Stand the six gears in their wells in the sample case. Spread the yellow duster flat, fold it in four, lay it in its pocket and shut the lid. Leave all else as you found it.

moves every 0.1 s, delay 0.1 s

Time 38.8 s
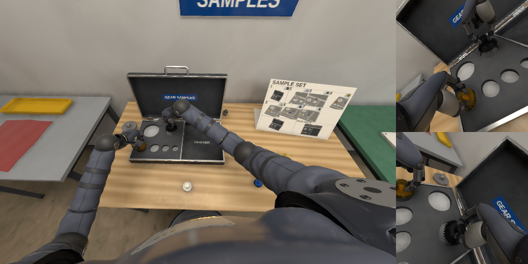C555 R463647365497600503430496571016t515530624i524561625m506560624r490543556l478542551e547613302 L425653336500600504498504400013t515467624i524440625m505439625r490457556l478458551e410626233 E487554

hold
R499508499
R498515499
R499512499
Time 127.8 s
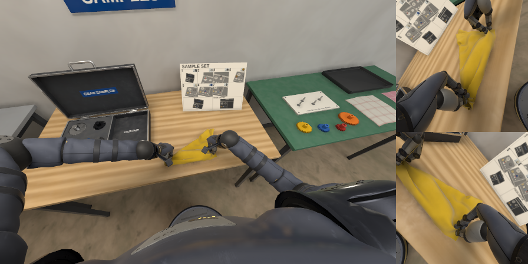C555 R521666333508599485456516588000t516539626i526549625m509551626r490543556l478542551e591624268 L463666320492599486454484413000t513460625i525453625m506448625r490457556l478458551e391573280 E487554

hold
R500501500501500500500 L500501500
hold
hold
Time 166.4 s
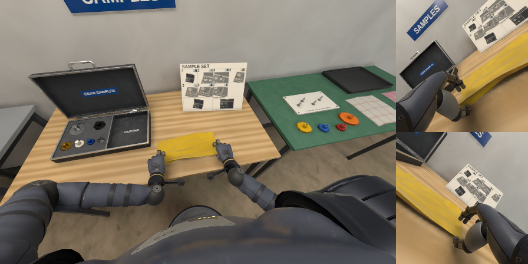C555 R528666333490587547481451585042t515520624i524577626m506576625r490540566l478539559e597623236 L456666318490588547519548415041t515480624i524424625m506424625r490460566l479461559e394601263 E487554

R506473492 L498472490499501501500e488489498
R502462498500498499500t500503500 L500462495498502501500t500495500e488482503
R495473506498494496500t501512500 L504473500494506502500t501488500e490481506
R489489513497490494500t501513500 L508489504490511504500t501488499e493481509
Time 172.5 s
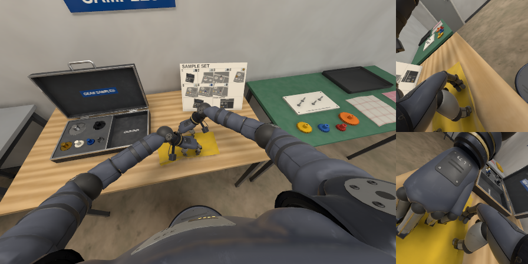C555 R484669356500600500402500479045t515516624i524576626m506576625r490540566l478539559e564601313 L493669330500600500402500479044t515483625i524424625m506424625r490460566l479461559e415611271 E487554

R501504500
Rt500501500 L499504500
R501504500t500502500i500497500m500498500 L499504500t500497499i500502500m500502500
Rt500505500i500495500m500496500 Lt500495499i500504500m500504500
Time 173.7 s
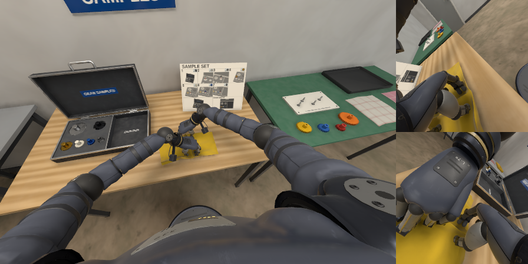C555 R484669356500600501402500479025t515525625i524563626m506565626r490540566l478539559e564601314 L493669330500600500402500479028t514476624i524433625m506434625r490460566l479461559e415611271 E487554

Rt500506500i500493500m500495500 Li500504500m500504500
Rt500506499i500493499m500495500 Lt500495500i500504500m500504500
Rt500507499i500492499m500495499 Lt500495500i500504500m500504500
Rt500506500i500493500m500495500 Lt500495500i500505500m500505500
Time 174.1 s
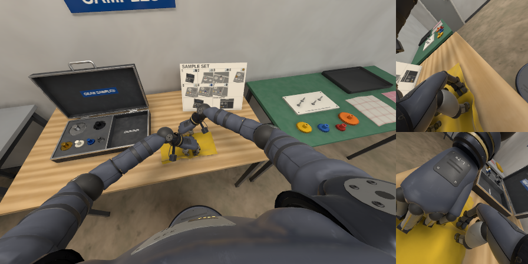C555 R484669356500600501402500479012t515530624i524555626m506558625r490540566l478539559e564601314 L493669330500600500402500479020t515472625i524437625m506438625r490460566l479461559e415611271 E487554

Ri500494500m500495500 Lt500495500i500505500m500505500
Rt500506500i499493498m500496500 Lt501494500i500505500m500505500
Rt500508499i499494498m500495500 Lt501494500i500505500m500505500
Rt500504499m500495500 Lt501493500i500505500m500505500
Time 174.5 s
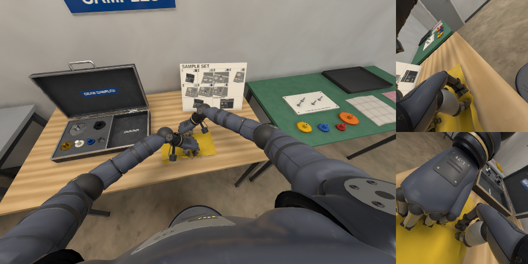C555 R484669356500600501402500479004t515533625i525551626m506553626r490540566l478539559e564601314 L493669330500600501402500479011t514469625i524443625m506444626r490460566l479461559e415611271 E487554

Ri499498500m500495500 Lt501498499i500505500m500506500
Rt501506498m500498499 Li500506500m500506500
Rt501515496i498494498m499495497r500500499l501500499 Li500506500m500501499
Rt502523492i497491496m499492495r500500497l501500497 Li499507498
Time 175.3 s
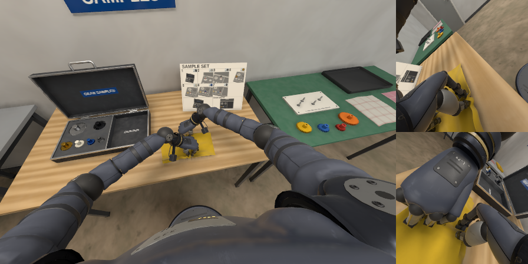C555 R484669356500600500402500479001t514534625i523550625m506551625r490540562l479539555e564601314 L493669330500600501402500479000t513466624i523453624m507450625r490460564l479461557e415611271 E487554

Rr500500497l500500498 Lt504476491i498507496r500500497l501500498
Rl500500498 Lr500500497l501499498
Rr500501497 Lt504475492i497507497m498511496r500500497l501499498
Rl500501498 Lt505475491m498511495r500500497l500500498
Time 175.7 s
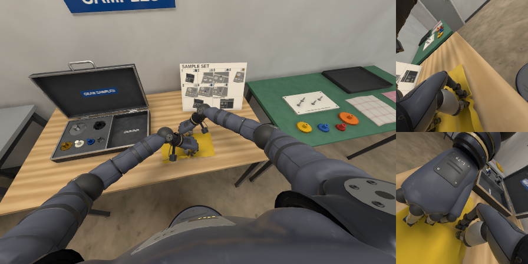C555 R484669356500600500402500479001t514534625i523550625m507551625r490540559l479540553e564601314 L493669330500600501402500479000t513466624i524454624m508450624r490460561l479460555e415611271 E487554

Rr500501498 Li497508497l500500498
Rl500501499 Lt505474491m497511495r500499497l500500498
Rr499501499l500501499 Ll500499498
hold
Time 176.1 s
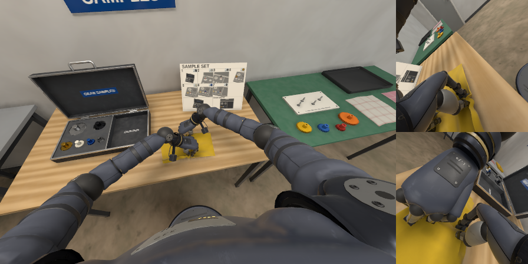C555 R484669356500600500402500479001t514534625i523550625m507551625r490541557l479541551e564601314 L493669330500600501402500479000t512466625i524454624m507451625r491460557l479460552e415611271 E487554

Rr499501499 Lm498512494r499499499
Rr500501499 Lt505474490i496509496l500499499
Lr499498499
hold
Li498510495
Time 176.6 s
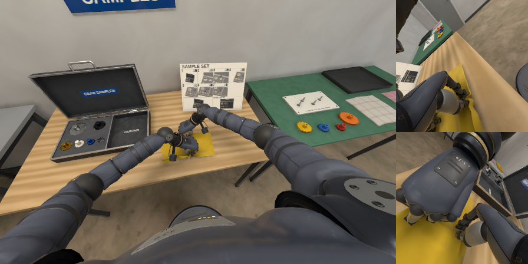C555 R484669356500600500402500479001t514534625i523550625m507551625r490543556l478541551e564601314 L493669330500600501402500479000t513466625i522453625m508451625r490458556l478458551e415611271 E487554

hold
hold
R501503501 L499502499
R501493501 L499492499
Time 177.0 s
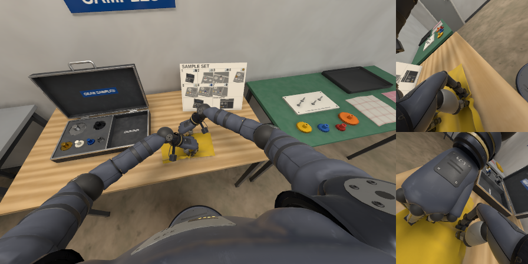C555 R484669356500600500402500479001t514534625i523550625m507551625r490543556l478541551e564601314 L493669330500600501402500479000t513466625i523453625m508451625r490458556l478458551e415611271 E487554

R502479501e511490506 L499479500
R504463500500501500500e517484508 L501464500500501500500i497510496
R508453499500502500500e523481507 L505453498500503500500
R515451498500505500500 L511451497500505500500
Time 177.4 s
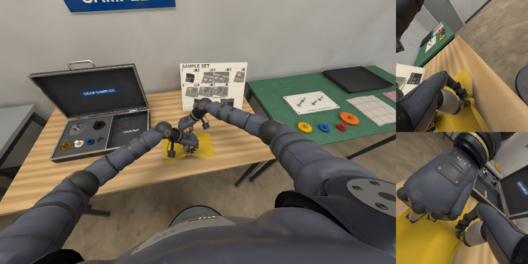C555 R486657355500600500402500480001t514535625i522550625m507552625r490543556l478541551e569598315 L493657330500600501402500480000t513466625i523453625m508452625r490458556l478458551e413608272 E487554

R522453498499507500500 L516452497499507500500
R530457499499510500500 L522456497499510500500
R537463498500512500500 L526462497500512500500
R542468497500513500500 L530468496500514500500
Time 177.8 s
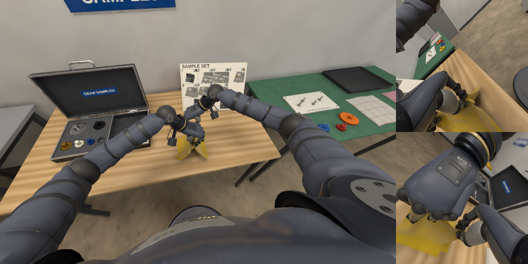C555 R497637355500600500400500493001t514535625i522550625m507552625r490543556l478541551e583590316 L501637328500600500400500493000t513467625i522454624m508452625r490458556l478458551e414601280 E487554

R544472496499514500500 L531472495499515500500
R544475496499515500500 L531474494499515500500
R542477497499514500500e538481480 L529476495500513500500
R533482498500511500500e529482484 L523482496500510500500
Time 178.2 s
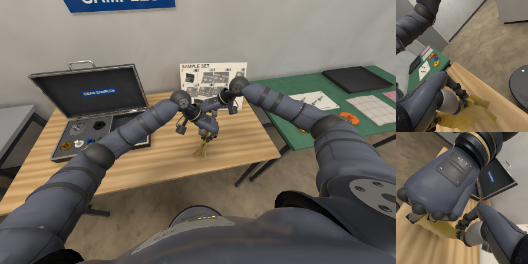C555 R518624353500600500401500517001t513535625i522550625m507552626r490543556l478541551e606580306 L516623326500600500401500517000t512467625i522455624m508452625r490458556l478458551e428593292 E487554

R523487499500507500500 L516488497500508500500
R511494499 L508494498
R502498500500501500500
R499500501 L499500500
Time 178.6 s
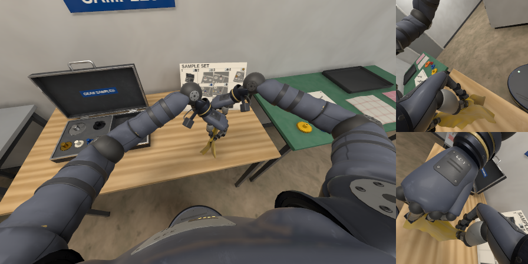C555 R524620353499600500403499524001t513535625i522550625m507552626r490543556l478541551e612577303 L520620326500600500403500524000t512467625i522455624m508453625r490458556l478458551e433591294 E487554

hold
hold
hold
hold
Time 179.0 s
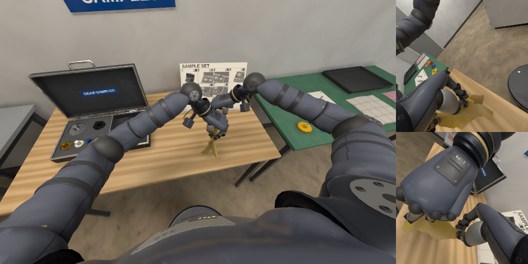C555 R524620353500600500403499524001t513535625i522550625m507552626r490543556l478541551e612577303 L520620326500600500403500524000t512468625i522455624m507453625r490458556l478458551e433591294 E487554

hold
hold
hold
B501500501
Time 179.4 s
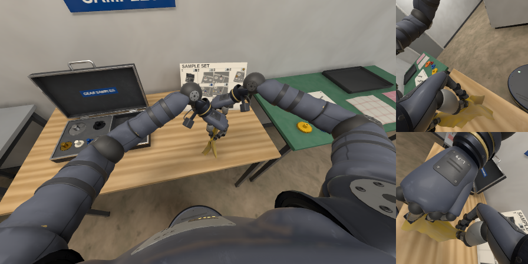C555 R524620353500600500403499524001t513535625i522550625m507552626r490543556l478541551e612577303 L520620326500600500403500524000t512467625i522455624m507453625r490458556l478458551e433591294 E487554

B507500509
B517500524
L497501502 B528501540
R496503505499500499500 B537502554
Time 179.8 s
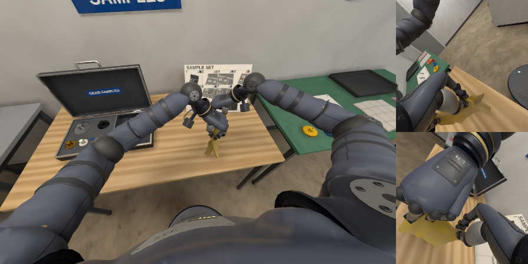C555 R524620353499600501403499524001t513535625i522550625m507552626r490543556l478541551e612577301 L520620326499600500403499524000t512467625i522455624m508453625r490458556l478458551e434591295 E487554

B544503563
B549503567
R498499500 B550503568
B548503567
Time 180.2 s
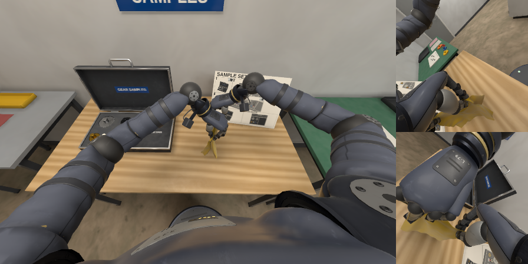C555 R524620353500600500403500524001t514535625i522550625m507552625r490543556l478541551e614577297 L520620326500600500403500524000t512467625i522455624m508453625r490458556l478458551e436591293 E487554

B544503561
B538502551
R501499498 B529501538
B518501524
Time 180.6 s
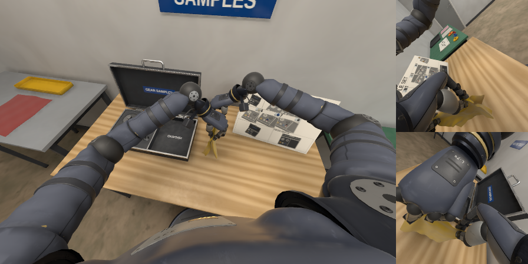C555 R524620353500600500403500524001t514535625i522550625m507552625r490543556l478541551e614577299 L520620325500600500403500524000t512467625i522455624m508453625r490458556l478458551e435591292 E487554

hold
R504498496
R503498497 L503498496
hold
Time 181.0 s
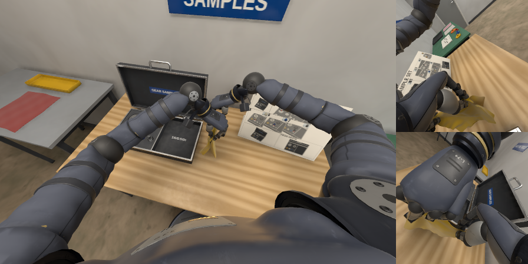C555 R524620353500600500403500524001t514535625i523550625m507552625r490543556l478541551e611577304 L520620326500600500403500524000t512467625i522455624m508453625r490458556l478458551e433591295 E487554

hold
hold
hold
hold
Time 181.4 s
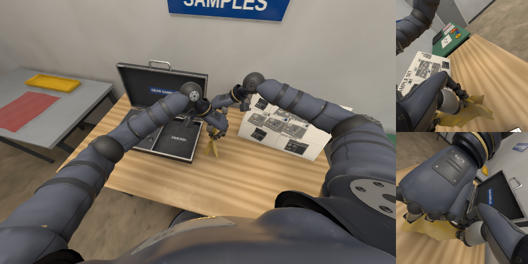C555 R524620353500600500403500524001t514535625i522550625m507552625r490543556l478541551e612577303 L521620325500600500403500524000t512467625i522455624m508453625r490458556l478458551e434591293 E487554

hold
hold
hold
R497511503 L497511503
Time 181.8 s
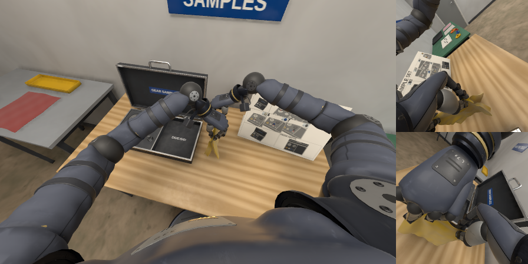C555 R524620353500600500403500524001t514535625i522550625m507552625r490543556l478541551e612577303 L520620326500600500403500524000t512467625i522455624m508453625r490458556l478458551e433591294 E487554

R493523506 L493523506
R484532509 L484532509
R473534512500499500500 L473535512
R462529513 L462530513
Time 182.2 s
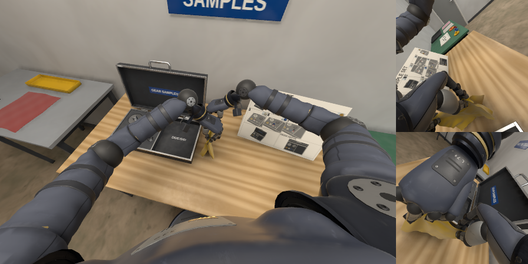C555 R519631356500600500403500524001t514535625i522550625m507552625r490543556l478541551e607581305 L515631329500600500403500524000t512467625i522455624m508453625r490458556l478458551e431594292 E487554

R454521513 L454522513
R450517512 L450517512
R450516512 L450516511
R452516512 L451517512
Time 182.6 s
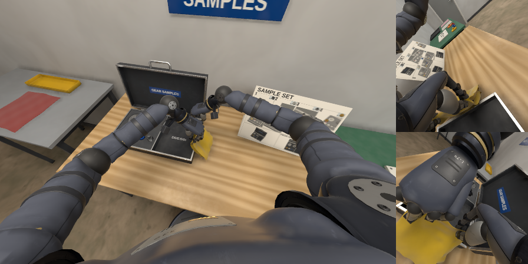C555 R499641362500600499403500523001t514535625i522550625m507552625r490543556l478541551e591589313 L496640334500600500403500524000t512467625i522455624m507453625r490458556l478458551e422598286 E487554

R453518512e454506513 L453519512
R454520511 L453521511
R455521511 L455521510
R460523510 L460523509
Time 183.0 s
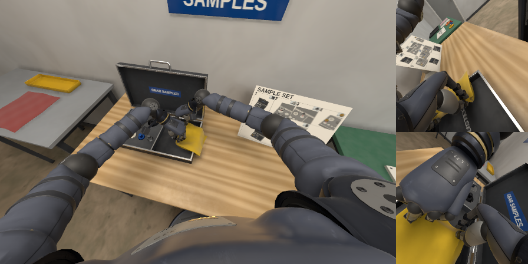C555 R478649366500600499403500523001t514535625i522550625m507552625r490543556l478541551e569592318 L475649339500600500403500524000t512467625i522455624m507453625r490458556l478458551e413598282 E487554

R466524508 L466524508e495499497
R473525507 L472525507e498499498
R477524506 L477524506
R481521505 L482522504
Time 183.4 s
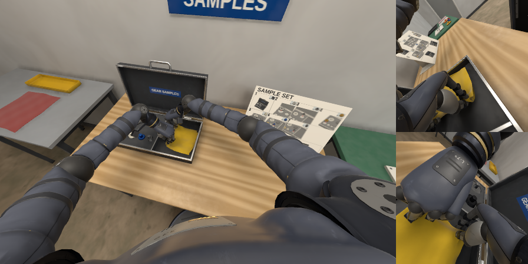C555 R464660370500600499403500523001t514535625i523550625m507552625r490543556l478541551e549595318 L460660343500600500403500524000t512467625i522455624m507453625r490458556l478458551e411599280 E487554

R486517504 L486517503
R492509502 L492509501
L497504500
hold
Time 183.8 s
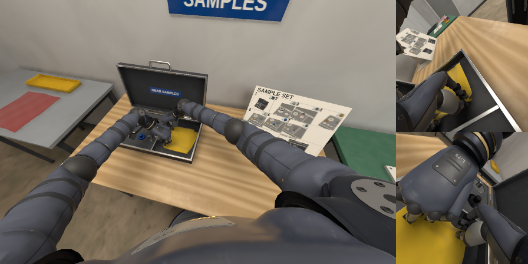C555 R458666371500600500403500523001t514535625i522550625m507552625r490543556l478541551e536595315 L455665344500600500403500524000t512468625i522455624m507453625r490458556l478458551e412599281 E487554

hold
Rt503524491 Lt505472490
Rt502516494i500496498m499496497r500499502l500499501 Lt504481494i500500499m499502498r500500502l500501501
Rt501501498i501509500m500508499r500498506l500499503 Lt503497498i502487503m499487501r500502506l501502505
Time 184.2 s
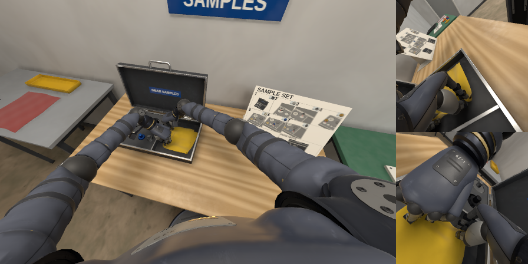C555 R458666371500600500403500523001t514535625i523550625m507552625r490543556l478541551e536595315 L455665344500600500403500524000t512468625i522455624m507453625r490457556l478458551e412599281 E487554

Rt501490500i501516501m500516500l501497506 Lt503509499i502477502m500480501l501503506
Rt500487500i500518500m500516500l501499507 Lt503512499i502474501m499482500r500501507l501502506
Rt500488501m500518502r500500502 Lt502512500i500477498m499486500
Rt500495500i500505499m500518502r500500502 Lt500505500i499484497m499493500r500501503l500500503
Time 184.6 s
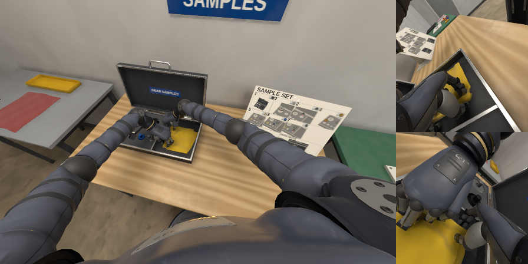C555 R459666372500600500403500523025t515525624i524568626m506560623r490541562l479539558e537596316 L455666344500600500403500524031t515477624i524430625m506432625r490459564l479461558e411600281 E487554

Rt500499500m499518502r500500502l500500502 Lt500501500i499493498r500500502
Rm499518503r500500502 Li500502501
Rm499519503r500500502 Lt500499500i501505502
Rm499519503
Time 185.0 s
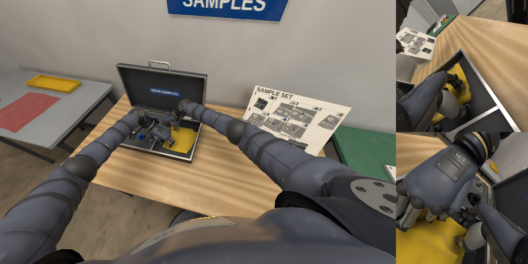C555 R460666372499600500403499523028t515524624i524569625m506564623r490541565l478539560e537596316 L455666344500600500403500524036t515478624i523426625m506429625r490460566l479461560e411600281 E487554

Rm499519503
Rm499520503r500500501
Rm499520503
R492498502m499521503 L498499501
R492488501 L498489501
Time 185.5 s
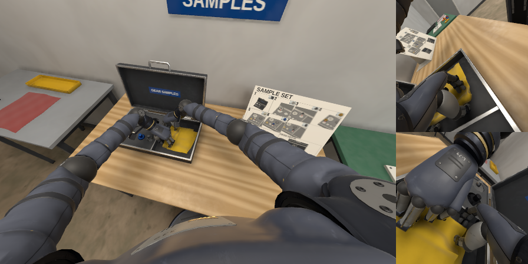C555 R460666372499600501403499523029t515524624i524569625m506566624r490540566l479539560e538596316 L455665344500600500403500524035t515478624i524428625m506428625r490460566l479461560e411600281 E487554

R493475501m499520502 L497476502
R500461498 L498462502
R510453495m501511501 L499452501500498499500
R522457491500502499500m501489499e541487511 L500447506501494498500
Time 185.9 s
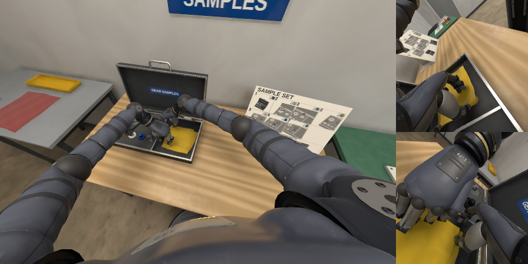C555 R461653371500600500403500523039t515524624i524569625m505586627r490541566l479539560e549592319 L455653344500600500403500523035t515478624i524428625m506428625r490460566l479461560e407595280 E487554

R529466486500504500500m501484498e545490506 L501449512501491497500e487482503
R531481483499504500500m500486498e543497500 L500457519502487496500
R528492482499505500500e539501495 L498466523503483495500
R526497481499505500500 L496470524503482494500
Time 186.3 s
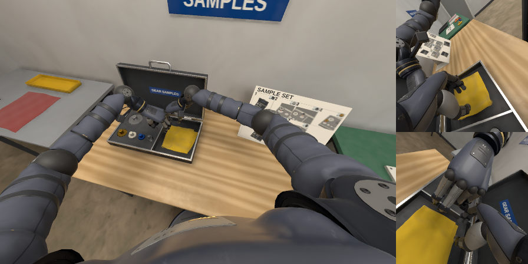C555 R471641366500600501404499528032t515524624i524569625m506572625r490541566l479539560e563590321 L455634350504600503401503510035t515478624i524428625m506428625r490460566l479461560e402590281 E487554

R526497481499505501500 L495469523503482494500
R528497481500505501500 L497469522504482494500
R528497481500505500500 L499469523504483495500
R528496481499505500500 L499469524504483495500
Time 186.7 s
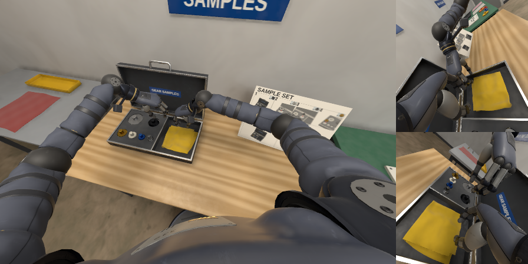C555 R485640357499600501407498536031t515524624i524569625m506570625r490541566l479539560e582591315 L454619361512599511403514480035t515478624i524428625m506428625r490460566l479461560e400586281 E487554

R527497482499505500500 L498469524504482495500
R527497482500506500500 L497470523503482494500
R527497481500506500500 L498469523503482494500
R527497481500505500500 L498469523504482495500
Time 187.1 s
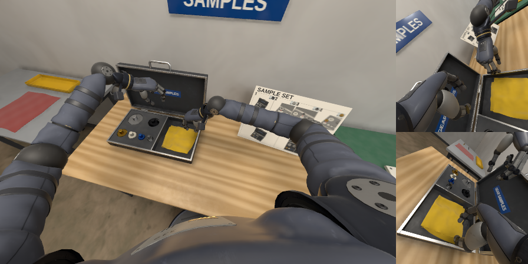C555 R497638348498600501410498544031t515524624i524569625m506570625r490541566l479539560e596591309 L453605372516597519413523456035t515478624i524428625m506428625r490460566l479461560e400583283 E487554

R528497481500505500500 L499469523504483495500
R528497481500505500500 L499470523504483495500
R527497482500505501500 L498470523504482495500e500487506
R527497482500505501500 L498469522504482495500
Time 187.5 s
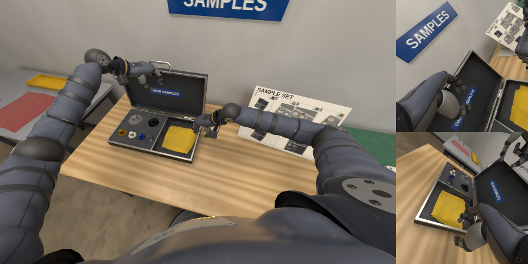C555 R508637341498600502414497550031t515524624i524569625m506570625r490541566l479539560e605589303 L452593382517595527428531438035t515478624i524428625m506428625r490460566l479461560e400580285 E487554

R527497481500505500500 L498469522504482495500
R528497481499505500500 L499469523504482494500
R528496481499506500500 L499470523504482494500
R527497482500506500500 L499470523504482495500
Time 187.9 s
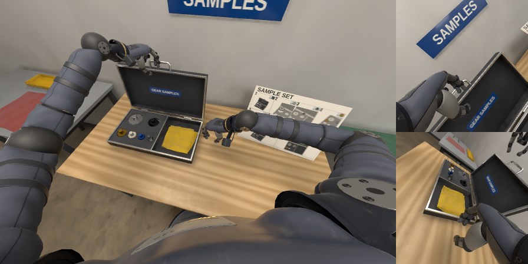C555 R520635333497600502418496557031t515524624i524569625m506570625r490541566l479539560e617584293 L451579392516592537450540423035t515478624i524428625m506428625r490460566l479461560e402573289 E487554

R526497482500505500500 L499473524503483495500
R523497484500504500500 L500488526503485496500
R518498487500503500500 L502506526503488497500
R510499493500502500500 L502519520
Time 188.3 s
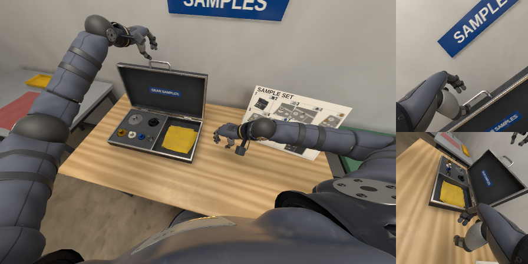C555 R531634326497600503423496563031t515524624i524569625m506570625r490541566l479539560e627575284 L451568403513588545474547415035t515478624i524428625m506428625r490460566l479461560e409568294 E487554

R503500499 L502522513500498500500
L501515506500499500500
L500505502
hold
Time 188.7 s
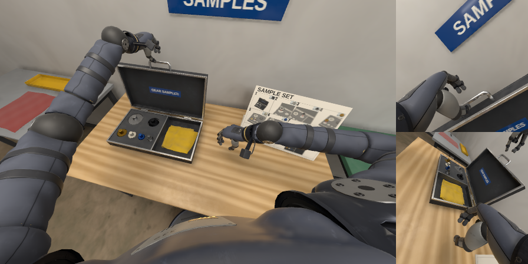C555 R534634324497600503424496565031t515524624i524569625m506570625r490541566l479539560e629572281 L452576410511588546480548415035t515478624i524428625m506428625r490460566l479461560e414570296 E487554

hold
hold
hold
hold
